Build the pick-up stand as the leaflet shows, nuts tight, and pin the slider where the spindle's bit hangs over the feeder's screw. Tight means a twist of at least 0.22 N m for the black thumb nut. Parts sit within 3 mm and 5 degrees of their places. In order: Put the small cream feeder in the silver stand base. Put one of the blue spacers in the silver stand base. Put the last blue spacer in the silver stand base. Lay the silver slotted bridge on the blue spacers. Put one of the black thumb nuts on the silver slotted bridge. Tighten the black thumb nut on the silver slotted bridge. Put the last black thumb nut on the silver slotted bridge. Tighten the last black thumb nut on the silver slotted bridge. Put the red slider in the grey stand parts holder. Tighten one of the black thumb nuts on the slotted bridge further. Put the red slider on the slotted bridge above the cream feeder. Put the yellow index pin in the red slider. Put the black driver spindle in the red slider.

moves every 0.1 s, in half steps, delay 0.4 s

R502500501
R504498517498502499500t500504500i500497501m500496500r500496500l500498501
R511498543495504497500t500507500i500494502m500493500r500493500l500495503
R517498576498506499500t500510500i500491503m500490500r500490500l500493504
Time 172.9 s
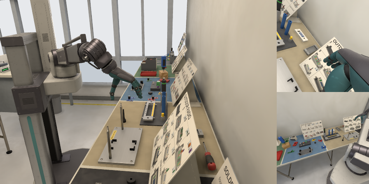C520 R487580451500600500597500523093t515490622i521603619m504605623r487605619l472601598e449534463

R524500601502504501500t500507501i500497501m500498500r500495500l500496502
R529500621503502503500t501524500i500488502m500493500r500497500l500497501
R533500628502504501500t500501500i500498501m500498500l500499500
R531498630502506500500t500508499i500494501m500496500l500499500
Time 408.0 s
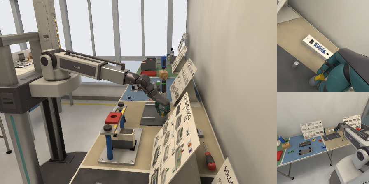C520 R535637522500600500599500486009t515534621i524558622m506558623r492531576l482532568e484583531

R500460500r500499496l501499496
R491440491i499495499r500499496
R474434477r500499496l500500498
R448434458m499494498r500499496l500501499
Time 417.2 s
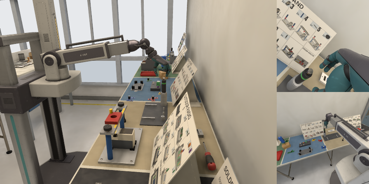C520 R541591578499600500599501487048t515516622i524579623m506579623r491532578l482532570e489544577

hold
hold
hold
R499500496
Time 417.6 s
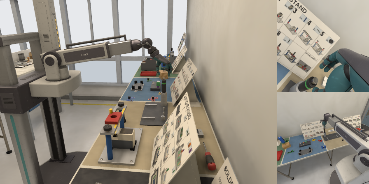C520 R543591581500600500599500487048t515516622i524579623m506579623r491532578l482532570e490544579

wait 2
R500504497
R502526496
R505550497
R503570498
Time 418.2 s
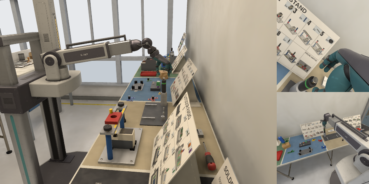C520 R543591581500600500599500487048t515516622i524579623m506579623r491532578l482532570e490544579

R502576499t500501500i500498500m500498500
R500560497t500503500i500499500
R500538497t501510498i500495500m500495499r500499497l501500498
R500518497t500501500i500499500m500499500r500499500l500501501
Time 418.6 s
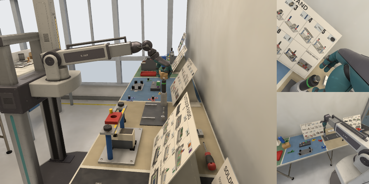C520 R543598580500600500599500487048t515516622i524579623m506579623r491532578l482532570e490552579

Rt500506499i500496500m500496499r500499499l501500500
Rt499496501i500501500m500501500r500500501l500500502
Rt500499500i500500501m500499500
Rt500501501i500497500m500497501
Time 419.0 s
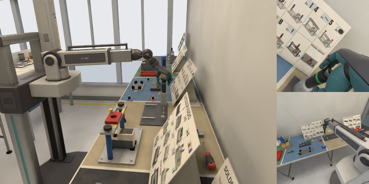C520 R543609580500600500599500487039t515522621i524576623m506576622r491531577l482532569e490560579

Rt500504501i500494500
Rt500504500i500492499m500496500l501501500
Rt500505500i500494500m500495500
Rt500505500i500495500m500495500
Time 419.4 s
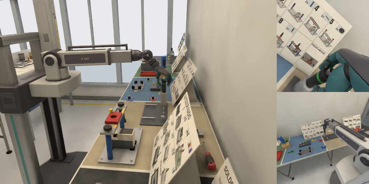C520 R543609580500600500599500487038t515521622i524575623m506574623r491531578l481532571e490560579

Rt500504500i500496500m500495500
Rt500499500i500496500m500495500
Ri500499500m500495500
Rt500503500i500498500m500499500
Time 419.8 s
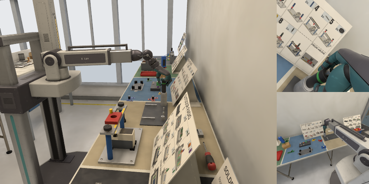C520 R543609580500600500599500487026t515526622i524567623m506568623r491531579l482532570e490560579

Rt501512497i499494499m500496498r500499498l501500499
Rt502519494i498490498m500492496r500499496l501499496
Rt502521492i498489497m500490495
Rt502522493i498488497m500489496r500499496l502499496
Ri498487497r500499496l502500496
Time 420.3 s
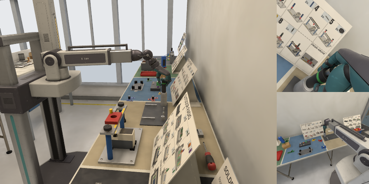C520 R543609580500600500599500487022t515527622i524565623m506564623r491531577l482532569e490560579

R500496500t502522492r500499496l501500496
R500474500m499489496r500499496l501499496
R502446499t503522492r500499496l500499496
R500412497t503524491i498487497m499489495r500499496
R499392496r500499496l500500498
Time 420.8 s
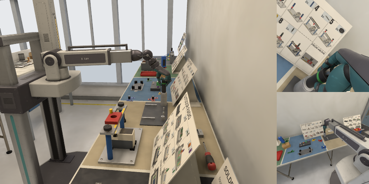C520 R543609580500600500599500487021t515528622i524564623m507564623r491530573l484531564e490559579

R495398489r500500496l500501498
R488418476r500500496
R470444448
R453460416
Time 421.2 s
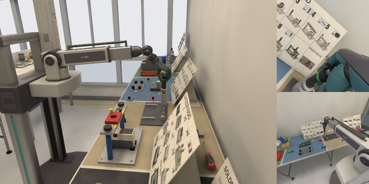C520 R543596580500600500599500487021t515527622i524564623m506563623r492528569l483530559e490546579

R440474395m500490496r500500497
R437478387
R435482387
R433480385498502501500
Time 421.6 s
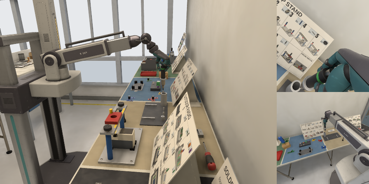C520 R539581573500600500599500487021t515527622i524563623m506563623r492528566l483531557e485536571

R435480387
R436482386
R436482386
R436480386
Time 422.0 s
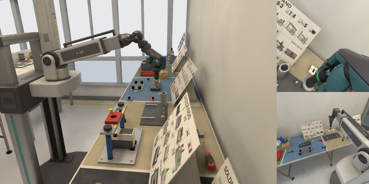C520 R525577550500600501599500487021t515527622i524563623m506563623r492528564l483531556e471533552

R436480389
R435482387
R435482387
R436482386
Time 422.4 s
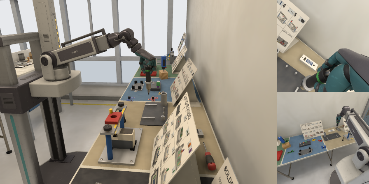C520 R511573526500600500599500486021t515527622i524563623m506563623r492528564l483531556e459530533

R437480387
R436480389
R436482389
R437482387
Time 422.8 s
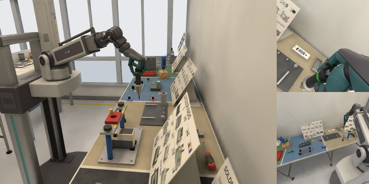C520 R497570503500600500599500486021t515527622i524563623m506563623r492528564l483531556e448527514

R440486391t504525490r500501498
R443492398
R457512425
R473532451
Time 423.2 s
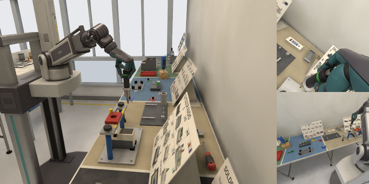C520 R483566480500600500599500486021t515527622i524563623m506563623r492528564l483531556e438524494

R489552478
R499556496
R503538500500502500500
R503512500
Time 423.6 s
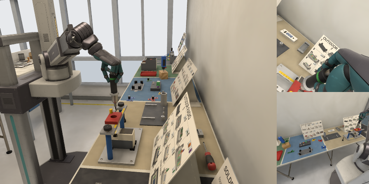C520 R472567461500600500599500486021t515527622i524563623m506563623r492529564l483531556e430526480

hold
hold
R502498503
hold
